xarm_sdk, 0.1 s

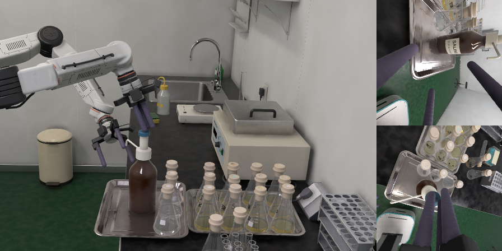R 791 -164 1113, 40 -15 -90, 85 -31 43, 16. L 694 37 915, 34 -80 -50, 20 -46 87, 116. Camera 760 -1649 1643, 10 94 -33, 99 -9 5
right.set_servo_cartesian([791.4, -163.7, 1112.6, 154.6, -0.2, 69.8])
right.set_gripper_position(116)
left.set_servo_cartesian([693.7, 37.2, 914.7, 119.9, -0.1, 23.3])
left.set_gripper_position(850)

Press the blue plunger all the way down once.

right.set_servo_cartesian([792.7, -164.1, 1097.3, 155.1, 0.2, 69.7])
right.set_gripper_position(131)
left.set_servo_cartesian([695.0, 37.4, 913.9, 120.0, 0.0, 23.3])
